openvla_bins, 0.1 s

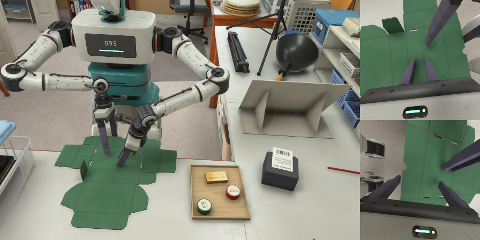R -295 101 1237, 9 93 34, -3 35 -94, 128. L -237 161 1153, -46 69 56, 4 -62 78, 30. Base. Camera 871, 4 -78 -62

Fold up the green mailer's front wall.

128 128 127 128 128 128 255 128 128 128 128 128 128 59 128 128 128
